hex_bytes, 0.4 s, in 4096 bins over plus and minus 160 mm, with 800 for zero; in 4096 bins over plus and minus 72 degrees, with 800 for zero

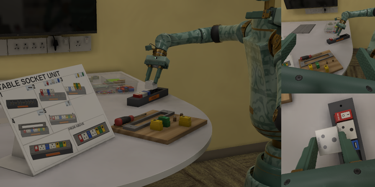R 53 431 2082, -29 85 -45, -84 0 54, 38. L 384 100 1409, -53 7 85, 82 30 49, 110. Base. Camera 545, 0 23 97, 100 0 0

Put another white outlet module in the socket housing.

5949B976D8027FD7F8BF4800800800800800800000800800800
